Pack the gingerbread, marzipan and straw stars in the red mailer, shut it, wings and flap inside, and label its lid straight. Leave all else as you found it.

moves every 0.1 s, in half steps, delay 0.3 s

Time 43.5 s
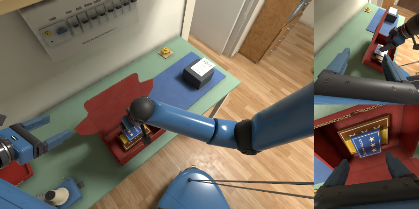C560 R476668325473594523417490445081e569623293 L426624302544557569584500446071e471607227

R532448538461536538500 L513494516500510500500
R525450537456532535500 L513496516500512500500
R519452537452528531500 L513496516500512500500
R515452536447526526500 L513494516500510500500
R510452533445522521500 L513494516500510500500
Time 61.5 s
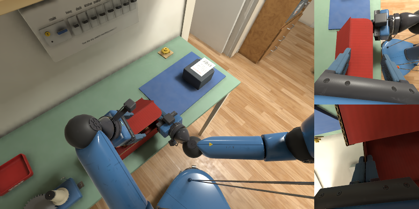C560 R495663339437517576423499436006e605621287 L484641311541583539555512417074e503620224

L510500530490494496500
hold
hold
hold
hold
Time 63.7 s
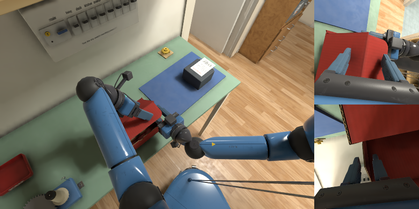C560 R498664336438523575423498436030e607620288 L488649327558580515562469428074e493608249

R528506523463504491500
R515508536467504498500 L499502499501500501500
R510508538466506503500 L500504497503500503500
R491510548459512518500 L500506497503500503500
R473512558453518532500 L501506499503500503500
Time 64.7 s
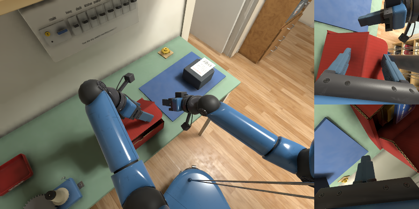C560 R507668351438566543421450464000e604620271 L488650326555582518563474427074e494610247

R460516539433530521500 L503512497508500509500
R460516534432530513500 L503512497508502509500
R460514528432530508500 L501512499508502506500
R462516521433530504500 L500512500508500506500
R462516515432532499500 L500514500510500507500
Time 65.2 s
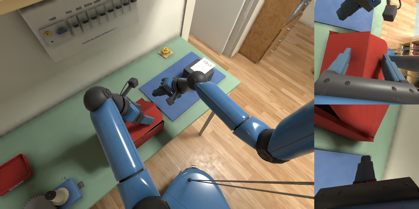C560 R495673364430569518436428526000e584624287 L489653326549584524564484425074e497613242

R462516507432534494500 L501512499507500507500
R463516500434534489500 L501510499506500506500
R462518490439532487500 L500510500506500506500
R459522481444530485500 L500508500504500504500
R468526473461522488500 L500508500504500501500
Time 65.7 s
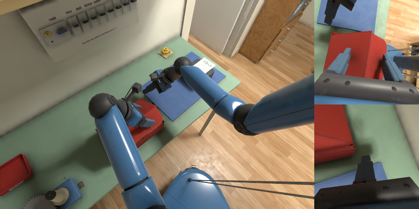C560 R485677369432573493453465581000e571622307 L489656325544585530565494424074e500615237

R479526467 L499506501504500501500
R492518474499502499500 L497514503506500506500
R499506487500500500500 L496524507510500510500
L491532511510498510500
L486536517
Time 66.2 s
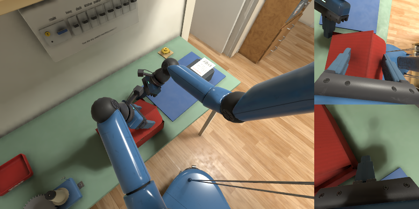C560 R476684362436574479469500595000e562618315 L489657326541584534565499424074e501617235

L487534515508500506500
L497530506514500511500
L503524497517500514500
L506518494515500513500
L504512496511500509500
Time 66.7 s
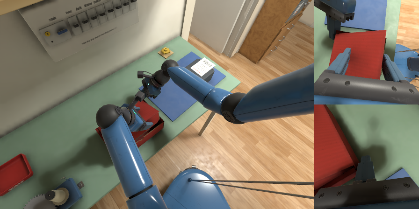C560 R476684362436574479469500595000e562618314 L487665328535584542564511424075e502617233

hold
hold
R507480518 L500500500492500494519
R519462537497502500540 L503498497485500487500
R546452536490514501540 L506496494476500481500
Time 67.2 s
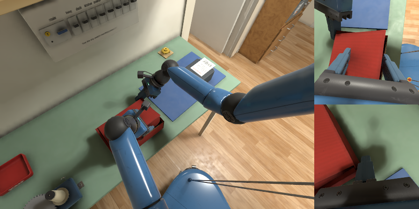C560 R476684361436574479469500595000e562618314 L488669327528582550563523426075e506620226

R572450525483524505540 L507498493472500477500
R588454515479530507540 L507500496471500476500
R593456512476532507540 L506506494472500477500
R596460512476534510540 L504512496480502483500
R596464515476534510500 L504520496487502490500
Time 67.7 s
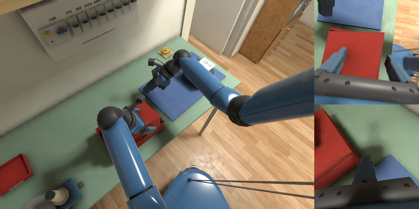C560 R488673369432571481481508598007e568620313 L489667326541584535565500424094e502618233

R596468518474534511500 L504522496497500497500
R596472521476536512500 L504522496504500504500
R597476522477536514500 L504516496504500504500
R596480524477536517500 L503502497501500501500
R594484528477536517500 L501476499
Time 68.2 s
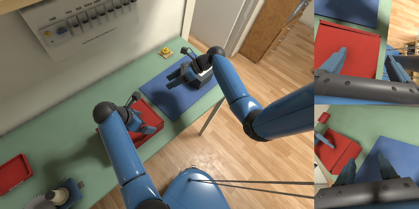C560 R515663373421561490511531595055e579623302 L489671325549584526564486424094e498614240

R594490531479536518500 L493452499500496500460
R593494535480534520500 L466452486500484503460
R592498536481534521500 L441466471500474506460
R590502538481536521500 L428476467503468506500
R590508540484536521500 L424484465503466506500
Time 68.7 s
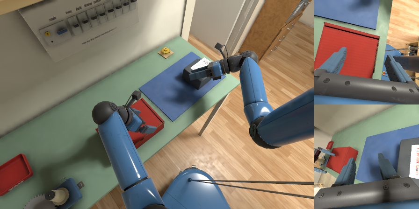C560 R542658381412546508534553578055e583624297 L488665324546584529566489426094e499615238

R590512543486536522500 L424486465501464507460
R590516546484536524500 L425486467501464507460
R590524549486536525500 L424488465501466507460
R586528550490534524500 L427486465501468507460
R570524540493528518500 L441490471500472506460
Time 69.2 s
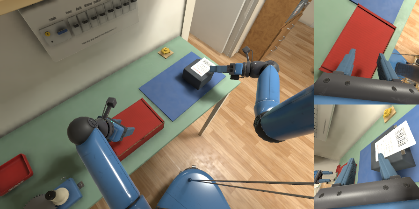C560 R567660392410530531543572554055e587623302 L468660315529586542587494451054e499619228

R551518529494522514500 L458492480499480504464
R527510516 L476496490500490503500
R508502506499504501500
hold
hold
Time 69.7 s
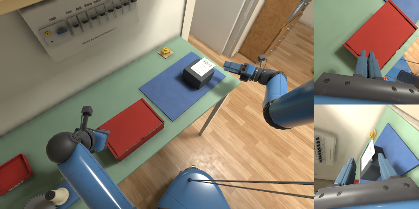C560 R585666403416517552540584537055e596620311 L452657307514587548597499474000e499620223

hold
hold
R500500500
hold
L501498499
hold
R500500500
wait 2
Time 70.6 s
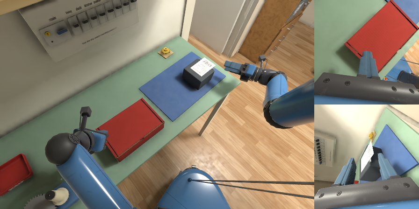C560 R586666403417517552540584537055e596620312 L452657307513587548597499474000e499620223

R479504513
R459508524501500501500
R456508526 L500500500
R462506524
R467506521
R472504517
R484502510
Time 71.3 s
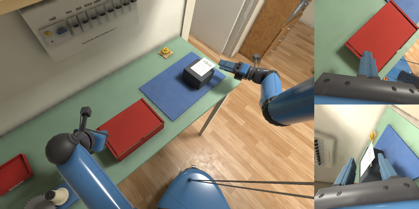C560 R579667407416516552540584537055e595620314 L452657307513587548597499474000e499620222

hold
hold
R501500499500500500460
R501500499500500500460
R500498500500500500460
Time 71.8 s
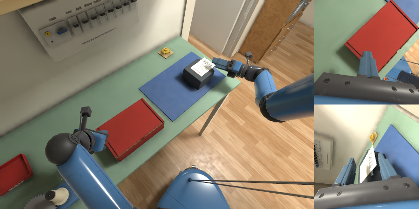C560 R573668411416516552540584537055e594619316 L452657307513587548597499474000e499620222

hold
hold
R499500499500500500460
R500500500500500500472
hold
hold
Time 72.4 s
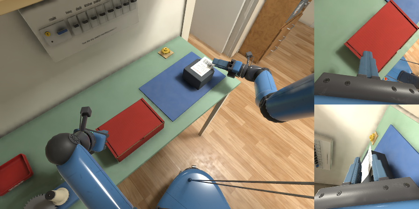C560 R573668411416517552540584537020e594619316 L452657307513587548597499474000e499620222

hold
hold
hold
hold
hold
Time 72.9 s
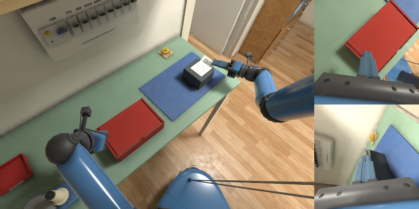C560 R573668411416517552540584537000e594619316 L452657307513587548597499474000e499620222

R496480496
R493458493
R490442490
R487432487
R475428477503494500500
R461432466504486499500
R441458451506476497500
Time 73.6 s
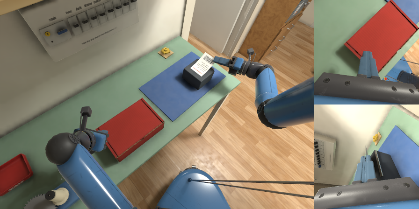C560 R572661410417517553540584537000e591621310 L452657307513587548597499474000e499620223

R426484438507468496500
R420496430507464496500
R420498430507462496500
R420498430510462496500
R421498429509462497500
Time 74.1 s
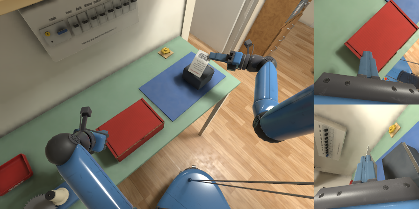C560 R559647398410518539536581546000e586623301 L452657307513587548597499474000e499620222

R423500430509464497500
R424500431510464499500
R423498430510462499500
R423498430510462499500
R426500430508462500500
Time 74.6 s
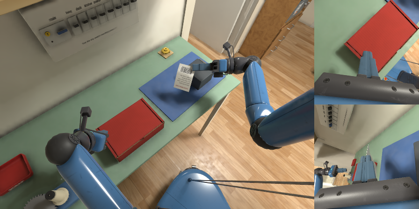C560 R537646379402520507520576562000e583624296 L452657307513587548597499474000e499620222

R427500431508464500500
R427498431508464500500
R427498431510464502500
R427498431508462503500
R429498433508462503500
